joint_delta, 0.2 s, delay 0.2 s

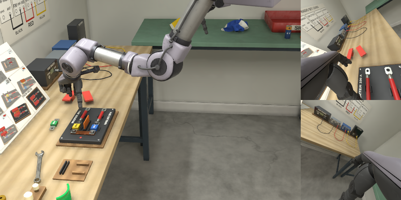R joints -26 60 114 34 -44 31, 408 -474 183, 0 0 -100, 100 0 0, 96, tips 15 -12 123, 26 105 124, 5 106 125, -16 106 122, -40 102 103. L joints 20 11 77 33 -68 -41, 571 293 92, 1 1 -100, -82 58 0, 96, tips 15 12 123, 26 -104 125, 5 -106 125, -11 -40 66, -27 -38 59. Torso joints 638. Base. Camera -304 1189 704, 46 -76 -46, -86 -50 -3

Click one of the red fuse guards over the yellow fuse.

R499502500501501501500 L569499411558451359500t500500500i500499500m500500500r500500500l500500500
